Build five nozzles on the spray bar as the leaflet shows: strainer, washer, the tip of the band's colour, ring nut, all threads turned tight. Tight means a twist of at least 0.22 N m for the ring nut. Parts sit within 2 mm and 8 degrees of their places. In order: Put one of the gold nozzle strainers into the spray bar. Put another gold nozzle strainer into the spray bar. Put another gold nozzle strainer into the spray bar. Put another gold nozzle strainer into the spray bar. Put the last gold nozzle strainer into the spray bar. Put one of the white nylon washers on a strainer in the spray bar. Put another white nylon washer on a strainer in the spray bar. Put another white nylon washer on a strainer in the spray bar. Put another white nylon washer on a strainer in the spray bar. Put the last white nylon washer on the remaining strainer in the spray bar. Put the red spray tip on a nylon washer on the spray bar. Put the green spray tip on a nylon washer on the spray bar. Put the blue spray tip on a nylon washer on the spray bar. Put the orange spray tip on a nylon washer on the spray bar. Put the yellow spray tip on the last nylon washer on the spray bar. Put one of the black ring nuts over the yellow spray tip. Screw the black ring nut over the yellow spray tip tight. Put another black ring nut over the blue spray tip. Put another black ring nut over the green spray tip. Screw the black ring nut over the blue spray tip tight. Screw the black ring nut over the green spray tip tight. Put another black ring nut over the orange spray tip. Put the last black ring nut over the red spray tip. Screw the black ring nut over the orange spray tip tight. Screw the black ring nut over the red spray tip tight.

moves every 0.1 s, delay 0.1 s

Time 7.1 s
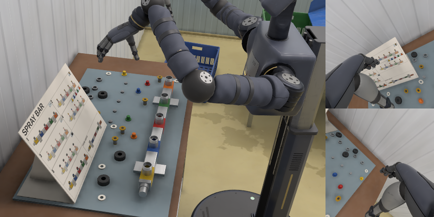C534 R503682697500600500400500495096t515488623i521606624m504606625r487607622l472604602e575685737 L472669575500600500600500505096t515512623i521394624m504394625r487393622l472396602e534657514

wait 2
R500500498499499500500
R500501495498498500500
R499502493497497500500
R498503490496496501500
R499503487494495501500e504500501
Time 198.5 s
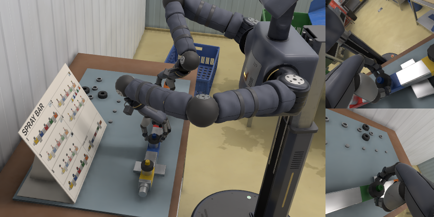C534 R514736623500600500434500575032t507524623i525570626m507571625r490543556l478542551e519657676 L506736553500600500400500506033t522479624i523431625m505432624r490457556l478458551e538673508

Lt489472491
R500499500t519530490i496484495
Lt487472491
hold
Rt513528491i497486496m499486495 Lt492474493i499514496m501509497
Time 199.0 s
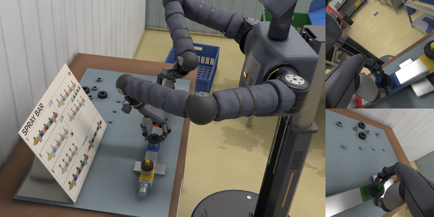C534 R514736623500600500438500578033t512522624i525570625m507571625r490543556l478542551e519657675 L505736552500600500401500511033t521479624i523431625m505432624r490457556l478458551e538673509

Rt505513498i498494499m500494498 Lt494488498i500506499m501504499
R501498500t499500500i500501500m500501500 L501498500t501500500i500499500m500501500
R501491500500501500500t499499500i500502500m500502500 L501496499t500502500i500498500m500499500
R501481500500499500500t500498500i500503500m500502500e506482502 L500494499t500503500i500497500m500497500
R494472503500496500500t500497500i500503500m500503500e513468505 L500491500t499503500i500496500m500497500e501492502
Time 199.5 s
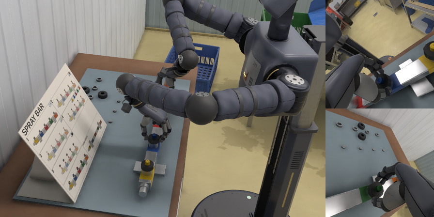C534 R514733623500600500438500578037t512520624i525573626m507573626r490543556l478542551e519656675 L505735552500600500401500512037t522481624i523429626m505430625r490457556l478458551e538672509

R485469507500495500500t501491500i500508500m500509500r500498502l500499501e515472513 L501488501t497507500i500491500m500490500r500501502l500501501e502488503
R472477512500495500500t502492500i499507500m500507500r500498506l501498505e513487521 L501486501t496505500m501491500r500502506l501502505e501485501
R460491517500495500500t502495500r500500505l500499504e509500522 L501485502t495503500r500501504l500501504e502485501
R454502519500495500500r500500503l501499503e506507520 L501485502m501498500r500503504l500501503e502489500
R454507519500494500500t501500500r500500502l501498503e503513518 L502487502t497500500r500502504l500500502e502493499
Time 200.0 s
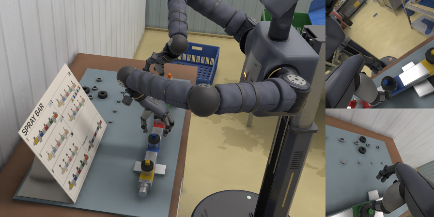C534 R497723629501600500430501571054t514512624i524581626m507581626r490541561l478540555e526647686 L506727553500600500401500512053t517488624i523419626m506419625r490459561l478460555e538665510

R455510518500494500500t501501500r500500502e500518516 L503489501e501495499
R456513518500495501500r500500502l501499502e499517511 L502491501l501500502e501496499
R456515519500495501500r500500502l500500502e499514507 L501495501r500499502e501497500
R456516519500494501500r500500502e498514505 Ll500500502
R456516518500494501500r500500502l500501501e496515502
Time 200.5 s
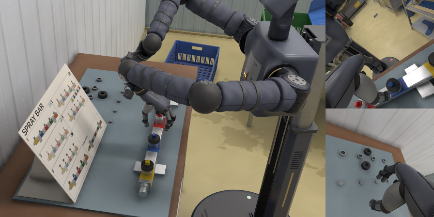C534 R472729638501600500423501563053t515513624i524581626m507581626r490541565l478538559e525656692 L507723553500600500401500512053t515488624i523419626m506419625r490460565l479460558e539663509

R456517518500495501500l500501501e495514499 Ll500500501
R456517517500495501500r500499501e494514496
R456517517500494501500e493516494
R456518517500494501500e492516491 Ll501501501
R457518517500495501500
